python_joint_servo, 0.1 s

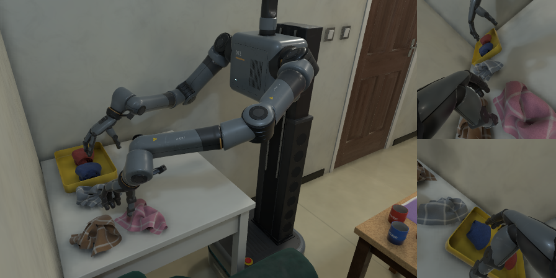R joints 30 25 -26 87 16 -69 34, 682 -190 892, 3 0 -100, 100 0 3, 96, tips 17 -12 122, 29 104 124, 6 106 125, -18 105 121. L joints 57 34 -54 56 93 -52 -55, 709 141 848, 10 1 -100, -36 93 -3, 52, tips 17 -12 124, 27 -80 125, 6 -81 124, -16 -80 121. Torso joints 687. Base. Camera 859 927 1477, -45 -77 -46, -86 51 0
right.servo_j([0.525, 0.442, -0.460, 1.517, 0.274, -1.203, 0.587])
right.gripper.move(0.096)
right.move_thumb(0.017, -0.012, 0.122)
right.move_index(0.029, 0.104, 0.124)
right.move_middle(0.006, 0.106, 0.125)
right.move_ring(-0.018, 0.105, 0.121)
left.servo_j([0.999, 0.601, -0.944, 0.969, 1.627, -0.911, -0.954])
left.gripper.move(0.052)
left.move_thumb(0.017, -0.012, 0.124)
left.move_index(0.027, -0.080, 0.125)
left.move_middle(0.006, -0.081, 0.124)
left.move_ring(-0.016, -0.080, 0.121)
torso.move(0.687)
base.move(0.000, 0.000, 0.000)

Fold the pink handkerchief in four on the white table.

right.move_thumb(0.017, -0.012, 0.123)
right.move_index(0.029, 0.105, 0.124)
left.servo_j([1.029, 0.555, -0.916, 0.852, 1.675, -0.970, -1.060])
left.gripper.move(0.047)
left.move_thumb(0.017, -0.018, 0.124)
left.move_index(0.027, -0.076, 0.125)
left.move_middle(0.006, -0.079, 0.124)
